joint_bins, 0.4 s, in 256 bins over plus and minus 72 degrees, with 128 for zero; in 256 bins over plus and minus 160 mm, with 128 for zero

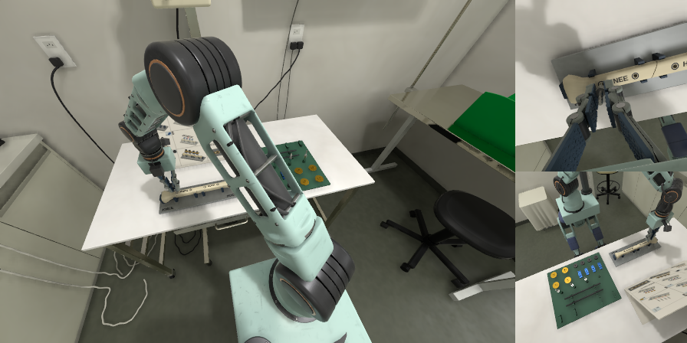R joints -31 39 10 90 -6 50 43, 464 339 857, 1 3 -100, -1 -100 -3, 12. Torso joints 289. Base. Camera -7 114 1422, 62 -16 -76, -26 -97 0

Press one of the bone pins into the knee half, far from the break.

129 126 129 128 128 130 127 48 128 128 128 128
